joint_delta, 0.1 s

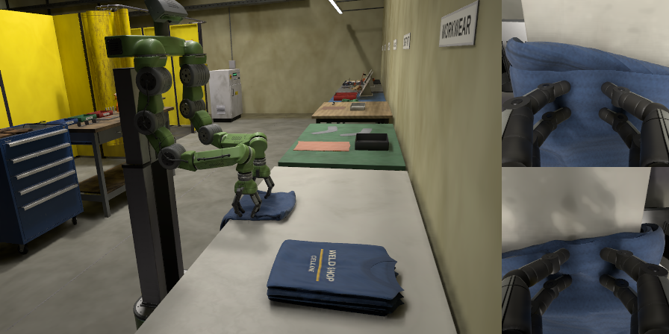R joints -3 -14 31 81 139 121 -37, 432 -175 823, 1 1 -100, -100 2 -1, 35, tips 18 -26 147, 18 25 147, -18 25 146, -18 -25 147. L joints -24 -12 42 65 142 115 -15, 437 44 823, 1 0 -100, 100 -1 1, 35, tips 18 26 146, 18 -25 147, -18 -26 146, -18 26 146. Torso joints 794. Base. Camera 871 -1580 1448, -27 92 -28, 96 27 -5

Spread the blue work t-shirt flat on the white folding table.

R498491500506499500501502t500499500i500502501m500502500r500499500 L497492500504500500503502t500500500i500499500m500498500r500500501 B500500500
